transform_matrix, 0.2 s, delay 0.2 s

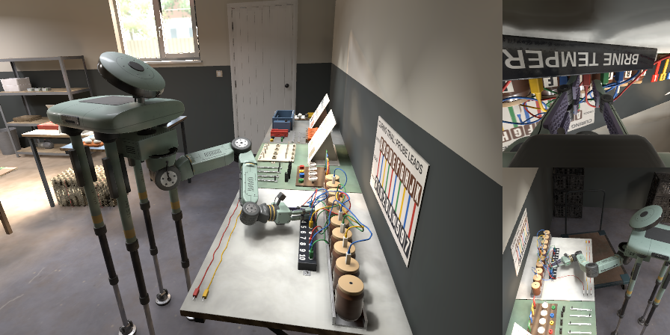R 788 211 882, 69 71 -15, -71 70 -1, 21. Base. Camera 1137 -780 1501, -49 79 -38, 86 51 -3
matrix: -0.094 -0.714 0.693 0.788 -0.115 0.700 0.705 0.211 -0.989 -0.014 -0.148 0.882; gripper: 0.021
base: 0.000 0.000 0.000

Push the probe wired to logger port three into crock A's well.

matrix: -0.095 -0.714 0.693 0.772 -0.115 0.700 0.705 0.195 -0.989 -0.013 -0.149 0.885; gripper: 0.020
